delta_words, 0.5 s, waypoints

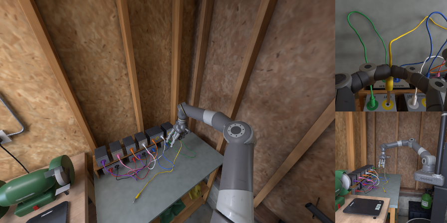R 95 650 682, -6 100 -4, -84 -7 -54, 0, tips 0 -13 158, 30 97 175, 0 8 161, -30 98 175. Base. Camera 846, 0 50 87, 100 0 0

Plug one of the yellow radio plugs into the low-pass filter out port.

R left 36 down 49 away 48 tipnear 3 cw 1 tipright 4t500514491i500499501m500479486r500498501 B500500500
